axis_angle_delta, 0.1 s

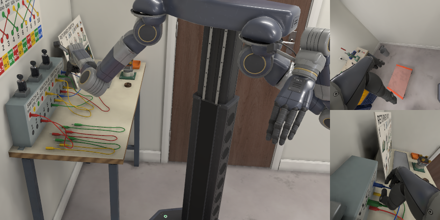R 5 -771 125, 19 -40 -90, -91 -42 0, 6, tips 17 32 106, 18 62 108, 6 43 74, -10 40 66, -21 39 59. L 265 366 406, 0 0 -100, -100 0 0, 96, tips 15 12 123, 21 -106 124, 4 -106 125, -13 -107 122, -28 -104 102. Base. Camera 1074 550 885, -72 -48 -50, -58 81 5

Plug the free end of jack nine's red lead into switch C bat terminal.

right position: -0.3 0.5 0.3; gripper: 0.6; thumb: 0.0 0.0 0.0; index: 0.0 0.0 0.0; middle: 0.0 0.0 0.0; ring: 0.0 0.0 0.0; little: 0.0 0.0 0.0
left position: 0.0 0.0 0.0
base: 0.0 0.0 0.0
